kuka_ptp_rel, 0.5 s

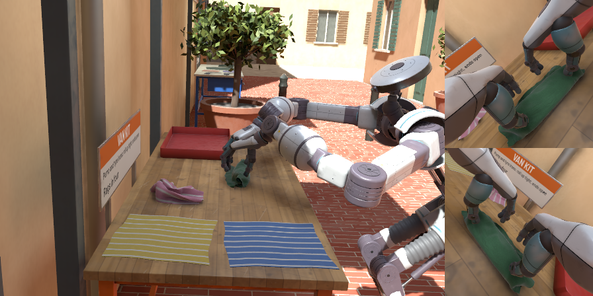R joints 125 38 -84 108 53 -64 54, 817 -1 905, 16 6 -99, 91 38 17, 59, tips 22 18 153, 30 98 154, 6 98 155. L joints 112 49 -68 110 55 -66 40, 824 132 902, 16 -5 -98, -92 36 -17, 60, tips 21 -18 154, 30 -98 155, 5 -99 155. Torso joints 270. Base. Camera 881 1900 1459, 0 -97 -26, -100 -2 4

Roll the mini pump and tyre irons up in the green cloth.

R: PTP_REL {A1 -0.02, A2 -1.20, A3 0.50, A4 -3.44, A5 1.04, A6 0.91, A7 -2.36}
R: GRIP(59.2)
L: PTP_REL {A1 0.73, A2 -1.52, A3 -0.14, A4 -3.53, A5 0.86, A6 0.75, A7 -2.02}
L: GRIP(59.8)
